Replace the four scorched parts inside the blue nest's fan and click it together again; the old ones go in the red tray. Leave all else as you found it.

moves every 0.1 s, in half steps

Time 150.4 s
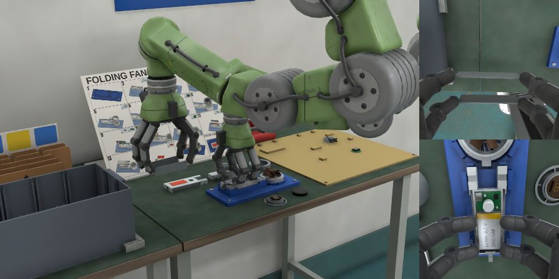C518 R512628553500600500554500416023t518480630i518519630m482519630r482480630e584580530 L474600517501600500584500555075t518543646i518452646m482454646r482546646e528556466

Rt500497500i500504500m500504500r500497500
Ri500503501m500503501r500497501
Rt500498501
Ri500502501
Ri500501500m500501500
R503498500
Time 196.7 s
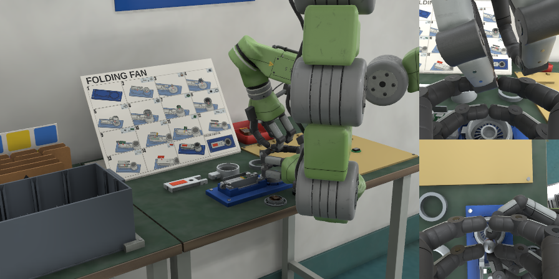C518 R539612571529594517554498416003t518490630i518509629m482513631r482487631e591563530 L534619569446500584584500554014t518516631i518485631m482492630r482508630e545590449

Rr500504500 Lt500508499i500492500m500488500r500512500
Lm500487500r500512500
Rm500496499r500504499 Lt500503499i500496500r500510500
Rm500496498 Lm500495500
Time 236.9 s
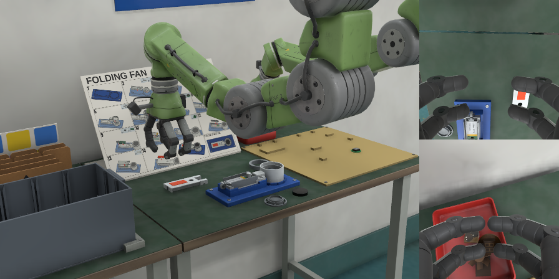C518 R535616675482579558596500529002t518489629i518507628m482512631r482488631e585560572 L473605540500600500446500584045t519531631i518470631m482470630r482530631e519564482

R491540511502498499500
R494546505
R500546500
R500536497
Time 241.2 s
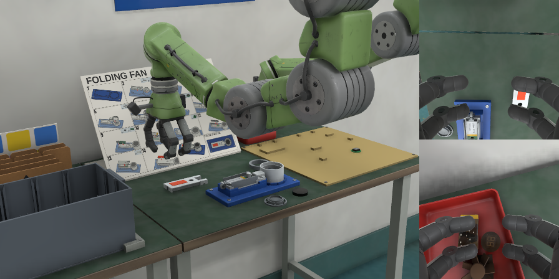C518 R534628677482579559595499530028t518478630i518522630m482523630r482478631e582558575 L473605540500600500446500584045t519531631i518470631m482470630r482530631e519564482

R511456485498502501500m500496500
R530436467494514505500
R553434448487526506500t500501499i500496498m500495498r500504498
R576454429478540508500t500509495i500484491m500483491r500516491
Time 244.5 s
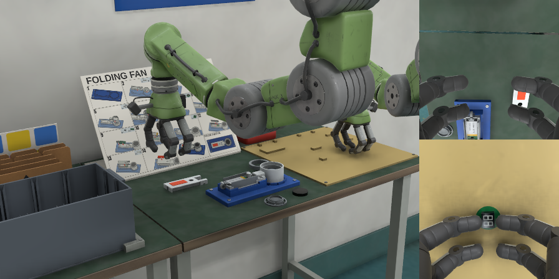C518 R600635620500600500553500415014t518485631i518515631m482515630r482485631e611575544 L473605540500600500446500584045t519531631i518470631m482470630r482530631e519564482

Rt500504500i500495500m500495500r500505500
Rt500500499i500497498m500499499r500502499
Rt500501497i500495496m500497497r500503497
hold
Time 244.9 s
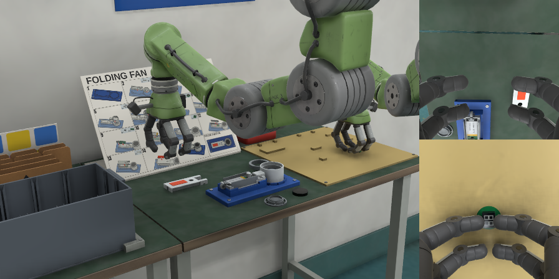C518 R600635620500600500553500415009t518488630i518512630m482511629r482490630e611575544 L473605540500600500446500584045t519531631i518470631m482470630r482530631e519564482

Rt500505498i500493497m500496498r500504498
Rm500496499r500504498
Rt500506498i500492497m500496499r500504499
Rt500506497i500491496m500496499r500504499
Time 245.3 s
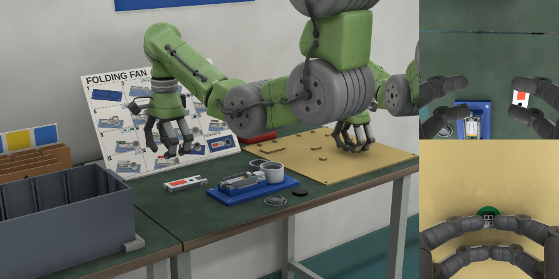C518 R600635621500600500553500415008t518488631i518512631m482507628r482494628e611575544 L473605540500600500446500584045t519531631i518470631m482470630r482530631e519564482

R500496497
R500478497
R497456497500498500500t500505497i500492496m500498499r500502499
R480436483500486500500m500499499
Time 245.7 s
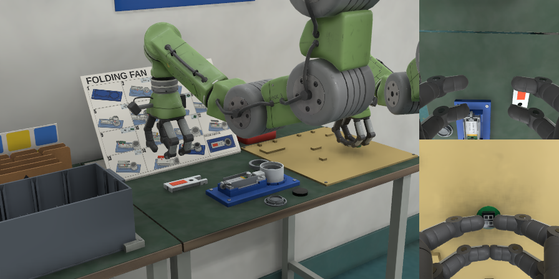C518 R599629620500600500554500416008t518488631i518512631m482507628r482494628e611573544 L473605540500600500446500584045t519531631i518470631m482470630r482530631e519564482

R456430466500470500500
R428446445500452500500
R405466430499438498500r500501499
R396478422497430500500
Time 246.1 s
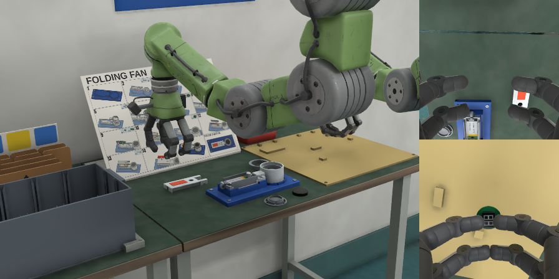C518 R583619609501600501580500441008t518488631i518512631m482507628r482494628e609570538 L473605540500600500446500584045t519531631i518470631m482470630r482530631e519564482

R397478420498428501500i500493496
R406480412498430501500
R415480401498432501500
R423480392498434501500
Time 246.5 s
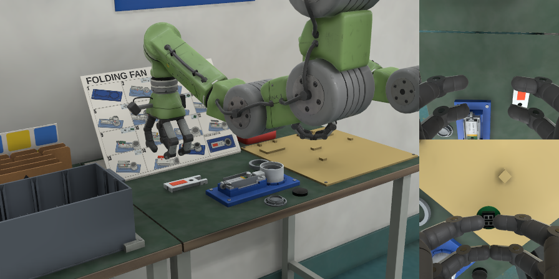C518 R566616593501600501598500480008t518488631i518512631m482507628r482494628e608568530 L473605540500600500446500584045t519531631i518470631m482470630r482530631e519564482

R429480390498434501500
R432482387498436501500
R434486386498438501500
R438498385498452501500
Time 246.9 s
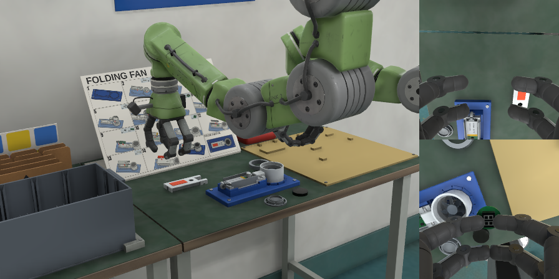C518 R550612567500600501595499530008t518488631i518512631m482507628r482494628e611566523 L473605539500600500446500584045t519531631i518470631m482470630r482530631e519564482

R445514381497468500500
R454528379497484503500
R459538383497492503500
R467550398e502520496
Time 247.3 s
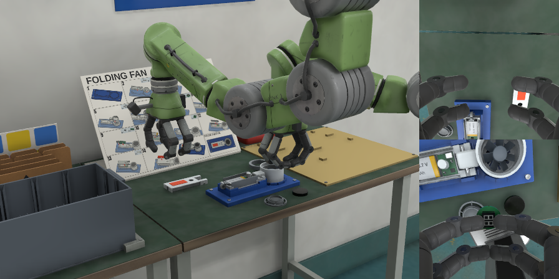C518 R540618543500600501591499541008t518488631i518512631m482507628r482494628e613569521 L473605540500600500446500584045t519531631i518470631m482470630r482530631e519564482

R473562418498498501500
R484562453
R495552481
R500530497
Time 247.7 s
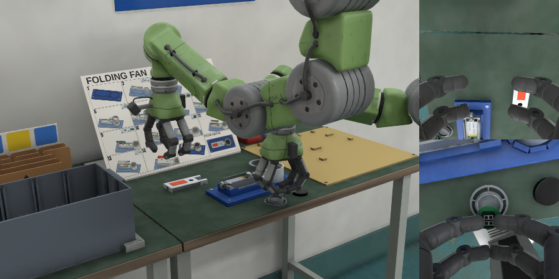C518 R537630535500600500591499542008t518488631i518512631m482507628r482494628e613573520 L473605540500600500446500584045t519531631i518470631m482470630r482530631e519564482

hold
hold
hold
R498508504498498501500
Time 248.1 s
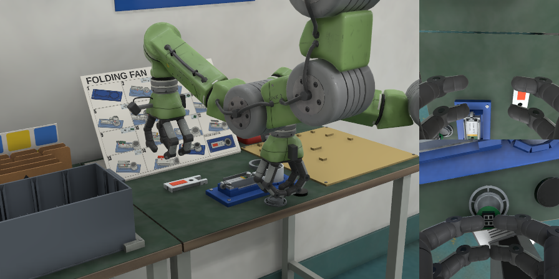C518 R537630535500600500591500542008t518488631i518512631m482507628r482494628e613574520 L473605540500600500446500584045t519531631i518470631m482470630r482530631e519564482

R496518508
R499524508
R501522504
R500514500
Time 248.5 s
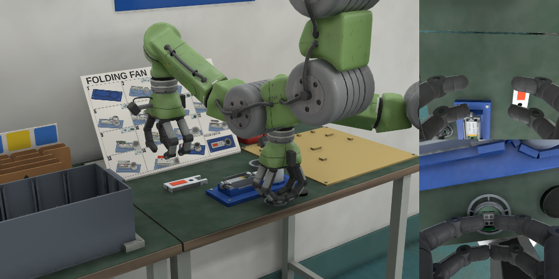C518 R537634536499600499591501542008t518488630i518512631m482507628r482494628e612575520 L473605540500600500446500584045t519531631i518470631m482470630r482530631e519564482

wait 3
R502500499t500502499i500496498m500499500r500501500
R502498499t500500501i500499500m500499500r500501500
Rt500499500i500501500m500501500r500499500
Rt500498500i500502500m500502500r500498500
Rt500497500i500503500m500503500r500497500
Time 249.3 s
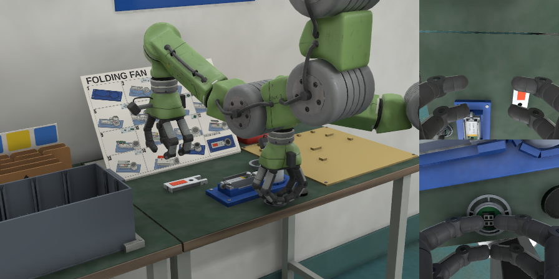C518 R537635536499600499591501542010t518487631i518513631m482508628r482493628e612575520 L473605540500600500446500584045t519531631i518470631m482470630r482530631e519564482

R502498499i500502500m500505501r500495501
R502494499m500505502r500494502
R503488500
R503482500
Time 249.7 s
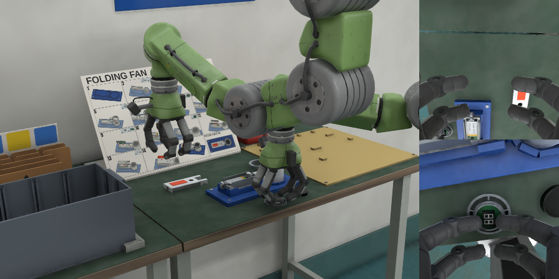C518 R537634536499600499591501542014t518485631i518515631m482513630r482487630e612575520 L473605540500600500446500584045t519531631i518470631m482470630r482530631e519564482

R502480499m500502501
R500486497
hold
Rr500499500
hold
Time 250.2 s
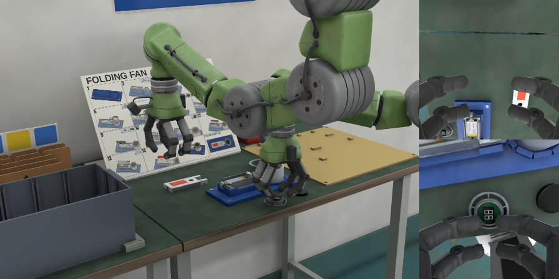C518 R537631536499600499591501542014t518485631i518515631m482515630r482486630e612574520 L473605539500600500446500584045t519531631i518470631m482470630r482530631e519564482

hold
hold
R501498502
hold
hold
R502500499
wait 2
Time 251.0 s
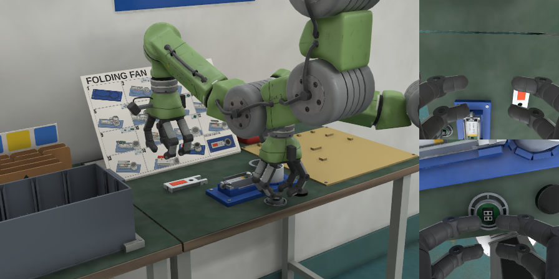C518 R537631537499600499591501542014t518485631i518515631m482515631r482485630e612574520 L473605540500600500446500584045t519531631i518470631m482470630r482530631e519564482

R515486508500496500500t500495500i500505500m500506500r500494500
R534476521500492500500t500491500i500510500m500510500r500490500
R560482538500488500500
R577496548502484499500
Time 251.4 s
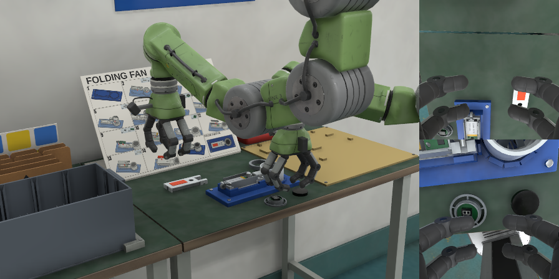C518 R545628542499600499588501548031t518477631i518523631m482523631r482477630e617572519 L473605540500600500446500584045t519531631i518470631m482470630r482530631e519564482

R570502543502486499500
R551502530502488499500
R527502517
hold
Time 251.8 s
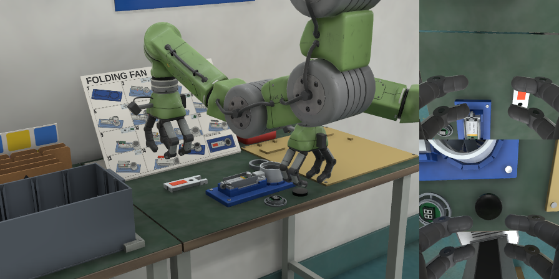C518 R554629548500600499584501554033t518476631i518525631m482525631r482475630e624571516 L473605540500600500446500584045t519531631i518470631m482470630r482530631e519564482

hold
hold
R497508505
R492518512
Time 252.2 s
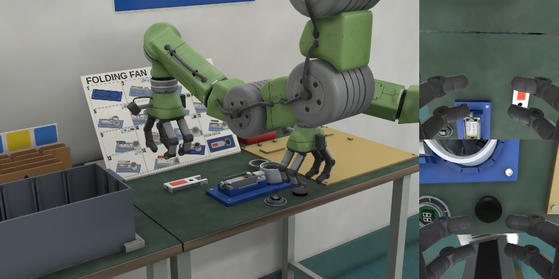C518 R554630549500600500584500554033t518476631i518525631m482525631r482475630e623571516 L473605539500600500446500584045t519531631i518470631m482470630r482530631e519564482

R487526519
R487528519
R492530515
R497526505
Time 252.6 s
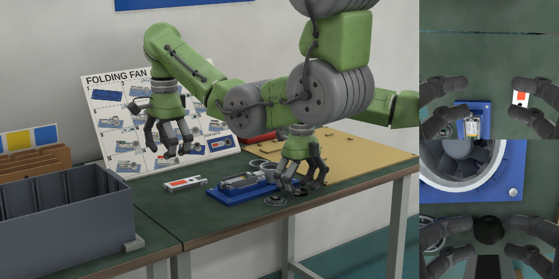C518 R551636553500600499584500554033t518476631i518525631m482525631r482475630e620574517 L473605540500600500446500584045t519531631i518470631m482470630r482530631e519564482

R500516500
hold
hold
hold
Rt500506500i500495500m500495500r500505500
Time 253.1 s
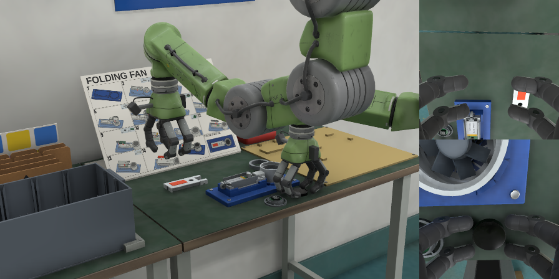C518 R551638553500600500584500554033t518476631i518525631m482525631r482475630e620574517 L473605539500600500446500584045t519531631i518470631m482470630r482530631e519564482

hold
Ri500495500m500495500
Rt500502500i500495500m500495500r500505500
Rt500501500i500495500m500495500r500505500
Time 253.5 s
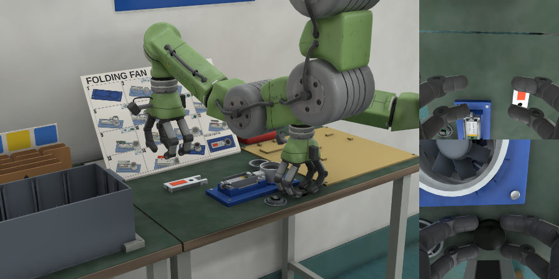C518 R551638553500600500584500554022t518482631i518519631m482519631r482481630e620574517 L473605540500600500446500584045t519531631i518470631m482470630r482530631e519564482

Rt500502500i500495500m500495500r500505500
Rt500498499i500499499m500499499r500501499
Rt500501498i500496497m500496497r500504498
R502500499t500503497i500492496m500492496r500508496
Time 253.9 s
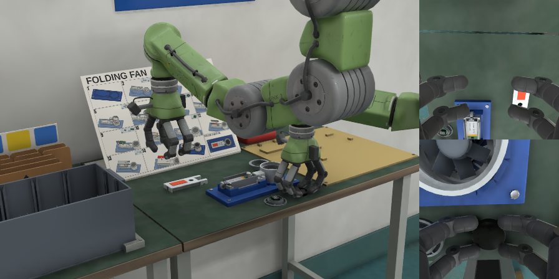C518 R551638553500600500584500554020t518481630i518517631m482518631r482482631e620574517 L473605540500600500446500584045t519531631i518470631m482470630r482530631e519564482

Rt500505497i500490495m500490495r500510495
hold
Rt500503499i500493497m500494497r500507497
hold
Rt500503498
hold
R502490499
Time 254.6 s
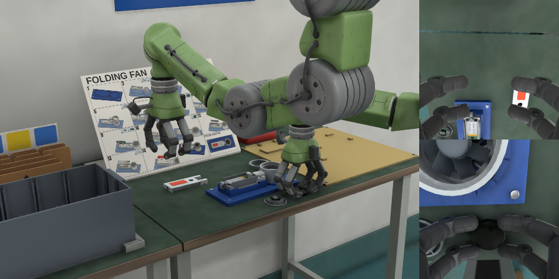C518 R551637553500600500584500554020t519481630i518517631m482517630r482482631e620574517 L473605540500600500446500584045t519531631i518470631m482470630r482530631e519564482

R502472499
R488462489
R467462467
R448472450
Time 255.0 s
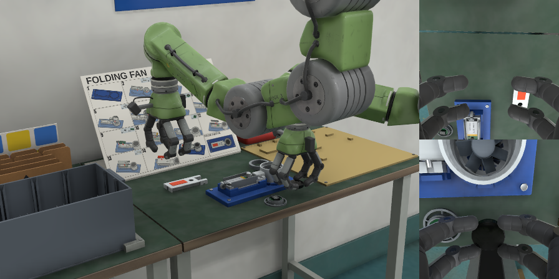C518 R547630548500600500584500554020t519481630i518517631m482517630r482482631e618573518 L473605540500600500446500584045t519531631i518470631m482470630r482530631e519564482

R437484443
R444498448500500500500t500504498m500493496r500509496
R461508462i500492496m500492496
R479508478t500505498i500491496m500491496r500510495
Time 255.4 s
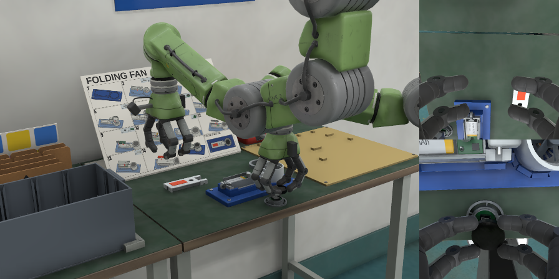C518 R536631539501600500584499554020t519481630i518517631m482517630r482482631e611573521 L473605540500600500446500584045t519531631i518470631m482470630r482530631e519564482

Rt500504498i500492496m500493497r500509496
Rt500503499i500493497m500494498r500507497
R503500500
hold
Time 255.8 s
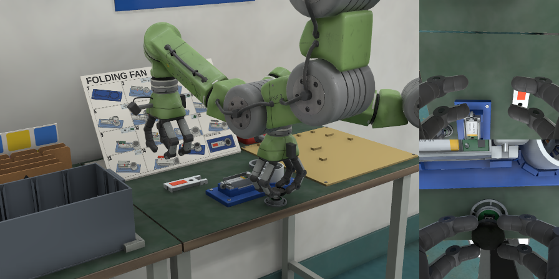C518 R536631539500600500584500554019t519481630i518517631m482517630r482482631e611574521 L473605539500600500446500584045t519531631i518470631m482470630r482530631e519564482

R500504503t500503498r500508496
R496512508
R496518511
R498522507
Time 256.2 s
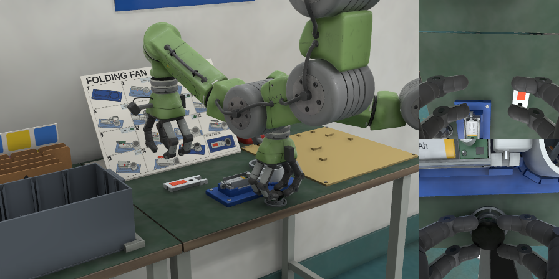C518 R535634541500600500584500554019t519481630i518517631m482517631r482482631e610574521 L473605540500600500446500584045t519531631i518470631m482470630r482530631e519564482

R500518503
hold
hold
Rt500504499i500492496m500493497
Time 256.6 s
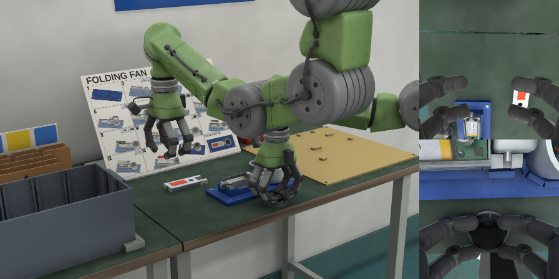C518 R535635541500600500584500554019t519481630i518517631m482517630r482482631e609575521 L473605539500600500446500584045t519531631i518470631m482470630r482530631e519564482

Ri500493496m500494497
Rt500502499i500496498m500497498r500504498
R502500499t500500499i500499500m500499500r500501500
Rt500499500i500501500m500501500r500499500
Rt500498500i500502500m500502500r500498500
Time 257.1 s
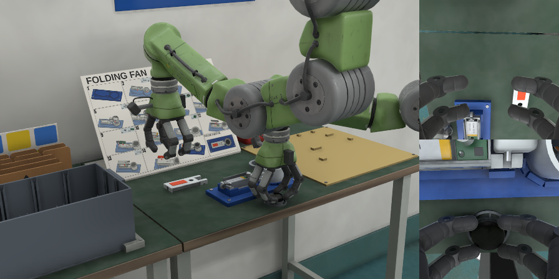C518 R535635541500600500584500554020t519481630i518517631m482517630r482481631e609575521 L473605540500600500446500584045t519531631i518470631m482470630r482530631e519564482

R502496499t500497500i500503500m500503500r500497500
R502492499t500497500i500503500m500503500
R502486499t500499500i500503500m500503500
R502486499
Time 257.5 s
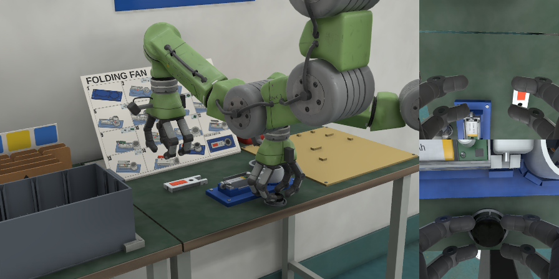C518 R535634541500600500584500554026t519478630i518520631m482520630r482479631e610575521 L473605540500600500446500584045t519531631i518470631m482470630r482530631e519564482

R502488499
Rt500500501
hold
hold
Rt500506500i500495500m500495500r500505500
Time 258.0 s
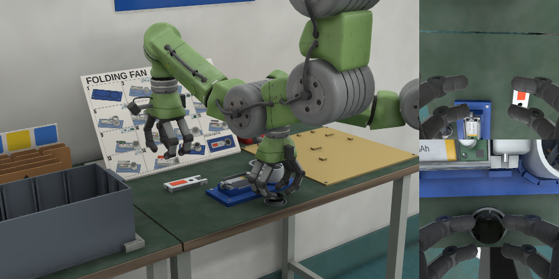C518 R535633541500600500584500554027t519478631i518521631m482521630r482478631e609574521 L473605540500600500446500584045t519531631i518470631m482470630r482530631e519564482

R499498498
Ri500495500m500495500r500505500
Rt500503500i500495500m500495500r500505500
R502500499i500495500m500495500r500505500
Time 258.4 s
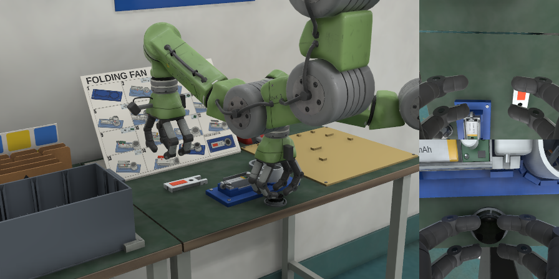C518 R535632541500600500584500554016t519484631i518516631m482516630r482484631e609574521 L473605540500600500446500584045t519531631i518470631m482470630r482530631e519564482

Rt500502500i500495500m500495500r500505500
R502506499t500503500i500495500m500495500r500505500
R503510500t500504500i500495500m500495500r500505500
R503512500t500504500i500495500m500495500r500505500
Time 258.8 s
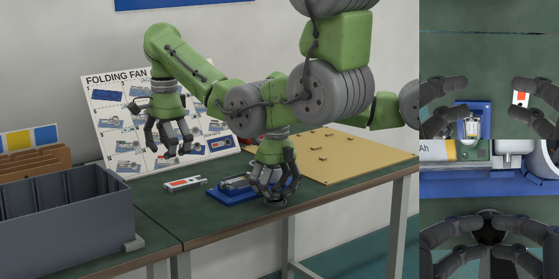C518 R535633541500600500584500554008t519487631i518511631m482511631r482489631e609575521 L473605539500600500446500584045t519531631i518470631m482470630r482530631e519564482

R502514499t500504500i500495500m500495500r500505500
R503520497t500504500i500496500m500495500r500505500
R504524499t500504500i500497500
Rt500503501
